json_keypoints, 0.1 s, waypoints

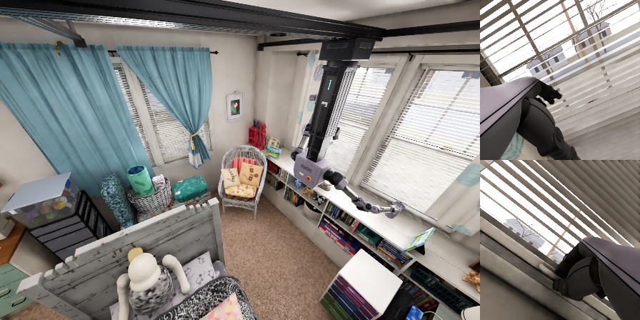R 652 -611 52, 79 0 -62, 62 0 79, 0, tips 14 43 124, 21 55 125, 5 55 125, -11 40 60, -27 38 55. L 516 356 826, 42 -15 -89, -90 -12 -41, 96, tips 15 12 123, 26 -105 124, 5 -106 125, -16 -106 122, -40 -102 103. Base. Camera -1274 -716 1318, 45 72 -54, 85 -53 0
{"right": {"points": [557.8, -610.1, 126.6, 645.9, -610.6, 44.5, 658.2, -610.6, 60.2], "thumb": [14.1, 42.7, 123.5], "index": [21.1, 54.8, 125.0], "middle": [5.0, 55.4, 124.8], "ring": [-11.4, 40.2, 59.8], "little": [-27.2, 37.9, 55.2]}, "left": {"points": [465.0, 373.4, 933.2, 463.4, 348.9, 802.1, 568.3, 362.9, 849.6], "thumb": [15.0, 12.0, 123.1], "index": [25.9, -105.4, 124.4], "middle": [5.0, -106.2, 125.3], "ring": [-16.1, -106.3, 121.7], "little": [-39.7, -102.0, 103.2]}, "base": [0.0, 0.0, 0.000]}

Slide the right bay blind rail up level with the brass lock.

{"right": {"points": [555.4, -612.4, 127.5, 643.8, -611.3, 45.7, 656.1, -611.3, 61.5], "thumb": [20.0, 75.8, 105.2], "index": [19.2, 36.6, 116.4], "middle": [5.0, 39.7, 115.9], "ring": [-11.4, 40.2, 58.5], "little": [-27.1, 37.9, 54.9]}, "left": {"points": [465.0, 373.3, 932.9, 463.3, 348.8, 801.9, 568.3, 362.8, 849.3]}, "base": [0.2, -0.3, 0.000]}
